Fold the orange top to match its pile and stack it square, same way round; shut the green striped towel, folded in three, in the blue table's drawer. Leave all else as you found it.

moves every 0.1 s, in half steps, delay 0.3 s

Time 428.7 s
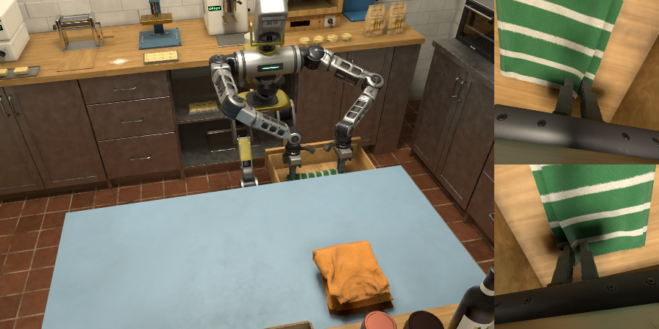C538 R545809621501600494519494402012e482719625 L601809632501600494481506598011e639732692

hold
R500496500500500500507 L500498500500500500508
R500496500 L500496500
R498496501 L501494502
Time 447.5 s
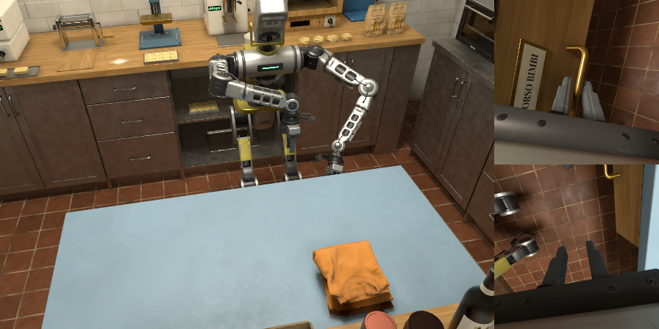C538 R541766615501600490519490402030e471694624 L581810590474564427487572568018e630729674

L500502500
L501500502
L502496506
L504492511
L506486517
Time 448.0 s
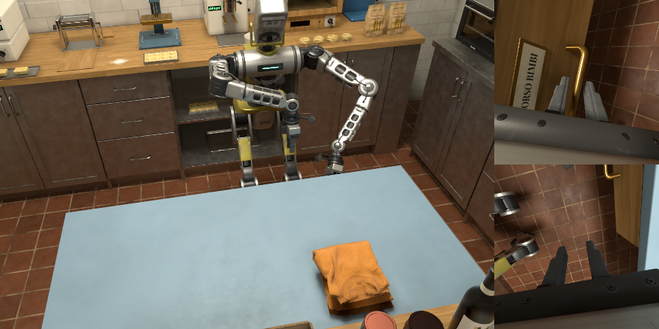C538 R541766615501600490519490402030e471694624 L581811591474564427487572568024e630729673

L509480520
L509478522
L508478525500500500509
L509478527503500501500
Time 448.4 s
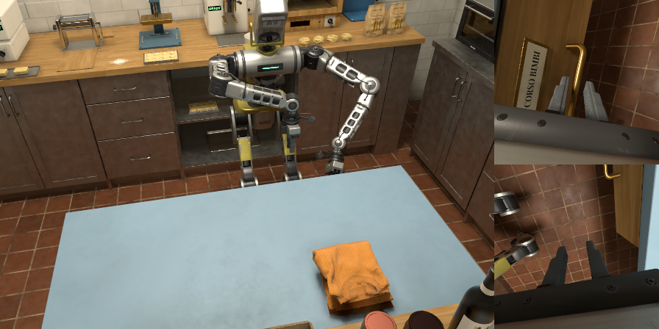C538 R541766615501600490519490402030e471694624 L582808594474564427487572568024e632727675

L510478524504500501514
L509478527506500500500
L509476529506500500507
L511474528504500501500
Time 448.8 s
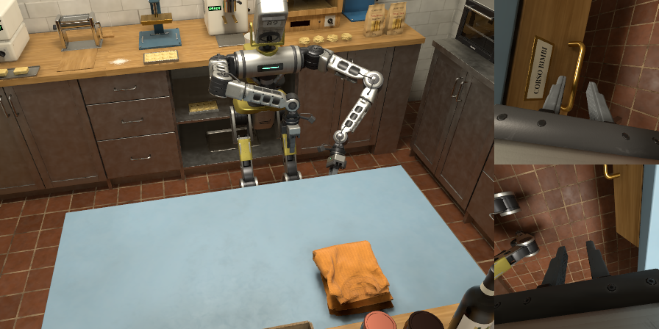C538 R541766615501600490519490402030e471694624 L584803599474564428486571569040e636723679

L510474530505500503506
L510472532505500503500
L512470532504500501507
L513470534506500500500
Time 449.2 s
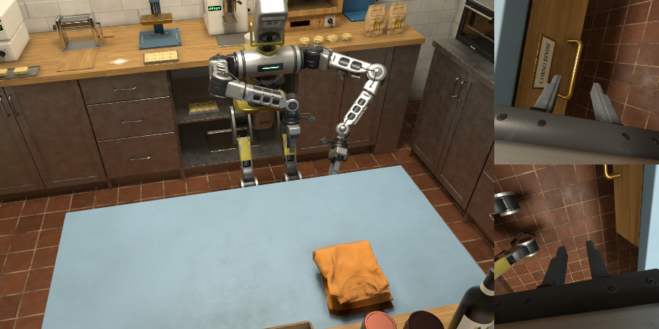C538 R541766615501600490519490402030e471694624 L587798605474567431486568572053e639716683

L512474530
L506484517
hold
L502502499502500499500
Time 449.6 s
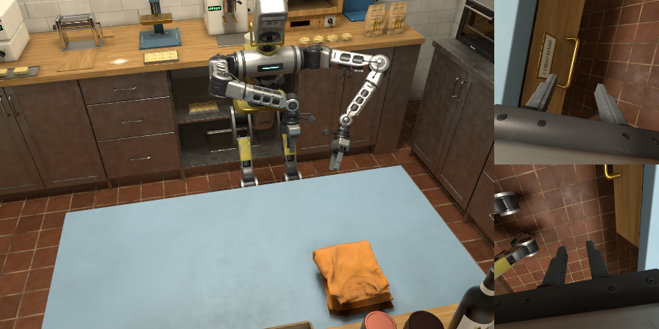C538 R541766615501600490519490402030e471694624 L589791613473570433485565574060e642708689

L502502499
hold
hold
hold
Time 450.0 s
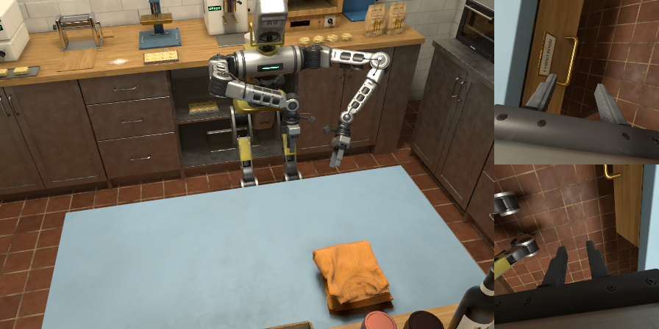C538 R541766615501600490519490402030e471694624 L590790614473570434485565575060e643706691

hold
hold
hold
hold
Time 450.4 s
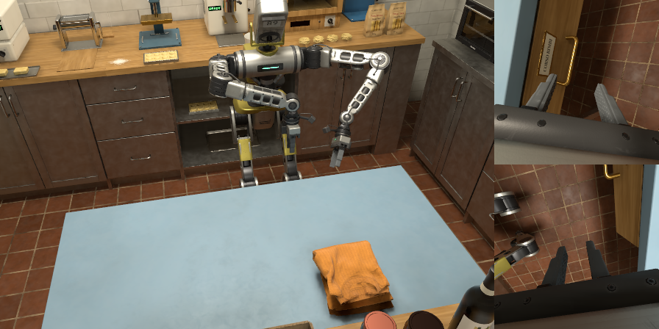C538 R541766615501600490519490402030e471694624 L590790614473570434485564575060e643705691

hold
hold
hold
hold
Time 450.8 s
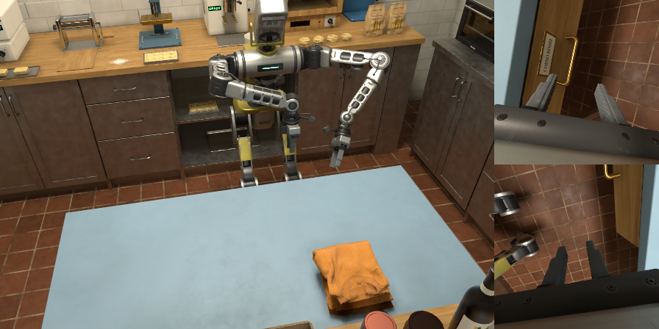C538 R541766615501600490519490402030e471694624 L590790614473570434485565575060e643705691

done
